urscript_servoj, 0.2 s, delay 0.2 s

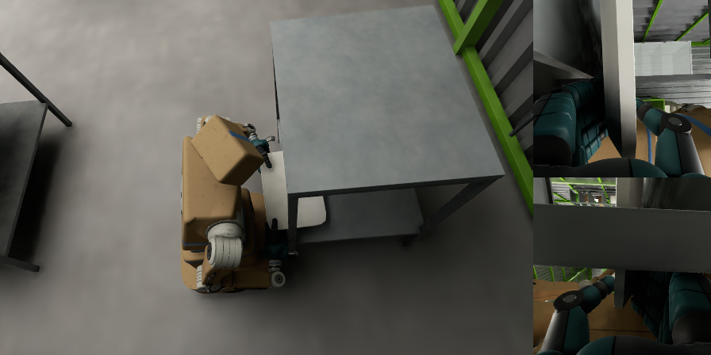R joints -9 3 88 96 -87 60, 271 -11 358, 12 99 1, 3 1 -100, 25, tips 0 -22 180, 43 28 183, 14 28 183, -14 28 183, -43 28 183. L joints -7 36 62 -42 95 -136, 279 321 357, 35 -94 2, -3 1 100, 25, tips 0 23 180, 43 -27 183, 14 -27 183, -14 -27 183, -43 -27 183. Torso joints 130. Camera 275 -513 1951, -1 43 -90, 99 -12 -7
servoj([-0.1588, 0.0437, 1.5318, 1.6769, -1.5187, 1.0441]) # right
rq_move(215) # right
set_thumb([0.000, -0.022, 0.180]) # right
set_index([0.043, 0.028, 0.183]) # right
set_middle([0.014, 0.028, 0.183]) # right
set_ring([-0.014, 0.028, 0.183]) # right
set_little([-0.043, 0.028, 0.183]) # right
servoj([-0.1254, 0.6319, 1.0825, -0.7359, 1.6494, -2.3787]) # left
rq_move(215) # left
set_thumb([0.000, 0.023, 0.180]) # left
set_index([0.043, -0.027, 0.183]) # left
set_middle([0.014, -0.027, 0.183]) # left
set_ring([-0.014, -0.027, 0.183]) # left
set_little([-0.043, -0.027, 0.183]) # left
set_torso([0.130])

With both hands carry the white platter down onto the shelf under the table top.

servoj([-0.0872, 0.0522, 1.3362, 1.6877, -1.5099, 0.8854]) # right
rq_move(240) # right
set_thumb([0.000, -0.004, 0.174]) # right
set_index([0.043, 0.015, 0.180]) # right
set_middle([0.014, 0.015, 0.179]) # right
set_ring([-0.014, 0.015, 0.180]) # right
set_little([-0.043, 0.016, 0.180]) # right
servoj([0.0069, 0.5718, 0.8075, -0.8273, 1.7485, -2.5123]) # left
rq_move(240) # left
set_thumb([0.000, 0.007, 0.174]) # left
set_index([0.043, -0.016, 0.180]) # left
set_middle([0.014, -0.015, 0.180]) # left
set_ring([-0.014, -0.015, 0.180]) # left
set_little([-0.043, -0.015, 0.180]) # left
